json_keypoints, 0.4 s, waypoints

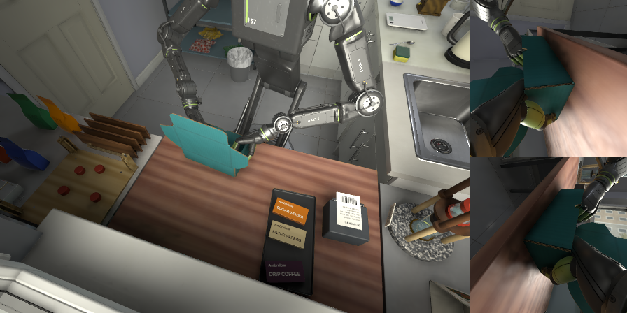R 470 -104 29, 76 -1 -65, -5 100 -7, 4, tips 15 36 124, 21 55 124, 5 55 123, -12 55 121, -28 57 109. L 446 112 27, 74 8 -67, -14 99 -4, 11, tips 13 -31 125, 21 -57 124, 4 -58 125, -13 -58 121, -28 -57 110. Base. Camera 851 352 770, -47 -30 -83, -53 85 -1
{"right": {"points": [378.2, -103.0, 106.9, 470.3, -115.7, 30.1, 469.2, -92.0, 28.5], "thumb": [15.0, 36.1, 124.0], "index": [21.4, 54.6, 123.5], "middle": [4.8, 55.2, 123.5], "ring": [-12.4, 54.7, 121.2], "little": [-27.6, 56.9, 109.3]}, "left": {"points": [357.4, 102.4, 107.2, 443.9, 127.1, 26.2, 448.2, 96.0, 27.4], "thumb": [12.7, -31.1, 124.6], "index": [20.9, -57.2, 124.0], "middle": [4.5, -57.8, 124.5], "ring": [-12.6, -57.6, 121.3], "little": [-27.6, -57.0, 109.5]}, "base": [0.0, 0.0, 0.000]}

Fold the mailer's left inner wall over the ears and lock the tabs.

{"right": {"points": [375.7, -101.8, 100.1, 469.0, -111.8, 24.7, 468.0, -91.7, 23.5], "thumb": [16.9, 67.4, 109.5], "index": [20.7, 45.6, 119.6], "middle": [4.9, 50.0, 121.1], "ring": [-11.7, 49.4, 118.8]}, "left": {"points": [354.5, 105.5, 102.1, 444.2, 128.1, 25.0, 446.9, 108.0, 24.8], "thumb": [19.7, -71.8, 104.5], "index": [19.9, -41.3, 116.8], "middle": [4.5, -49.3, 120.4], "ring": [-11.7, -52.8, 119.9], "little": [-27.2, -55.5, 109.0]}, "base": [0.3, 0.1, 0.000]}
